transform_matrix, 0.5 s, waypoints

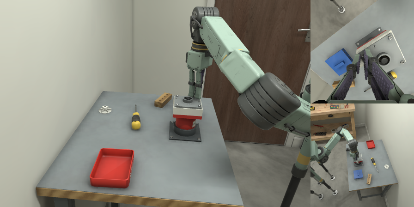R 573 -172 140, 0 1 -100, 69 72 0, 8. Base. Camera 804 616 473, -10 -90 -43, -99 9 4
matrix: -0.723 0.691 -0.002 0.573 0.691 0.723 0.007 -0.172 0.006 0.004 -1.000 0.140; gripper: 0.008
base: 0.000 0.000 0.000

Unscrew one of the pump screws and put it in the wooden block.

matrix: -0.935 -0.354 0.000 0.574 -0.354 0.935 0.005 -0.166 -0.002 0.005 -1.000 0.140; gripper: 0.006
